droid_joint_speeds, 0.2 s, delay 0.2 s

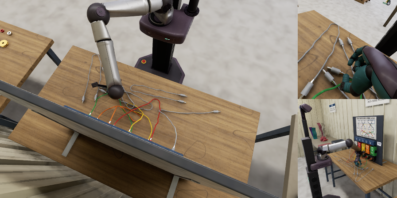R joints 35 77 54 81 105 -100 26, 506 -150 43, 12 -37 -92, -95 -31 0, 13, tips 17 28 106, 17 67 107, 6 44 74, -10 40 66, -21 39 60. Torso joints 700. Base. Camera 837 254 998, -34 -14 -93, -39 92 0

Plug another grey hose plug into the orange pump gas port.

[0.06, 0.15, -0.07, -0.26, 0.10, 0.00, 0.10, 0.86, 0.000, 0.000, 0.000, 0.000, 0.000, 0.000, 0.000, 0.000, 0.000, 0.000, 0.000, 0.000, 0.000, 0.000, 0.000, 0.000, 0.000, 0.000, 0.00]
